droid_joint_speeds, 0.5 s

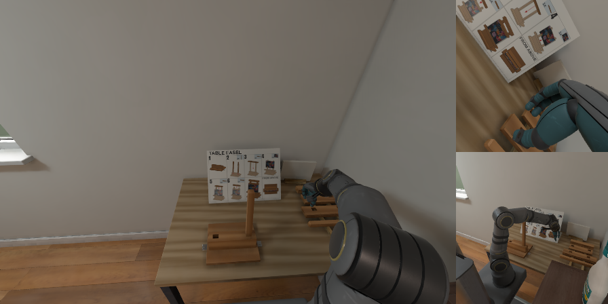R joints 44 7 11 110 21 33 -53, 449 -216 192, -6 -16 -99, 100 3 -7, 32, tips 13 17 104, 18 62 105, 3 62 105. Torso joints 460. Base. Camera 29 154 714, 84 -5 -53, -5 -100 0

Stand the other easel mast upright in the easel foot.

[0.52, 0.79, 0.12, -0.62, 0.29, 0.27, -0.51, 0.60, 0.000, 0.000, 0.000, 0.000, 0.000, 0.000, 0.000, 0.000, 0.000, 0.000, 0.000, 0.000, 0.000]
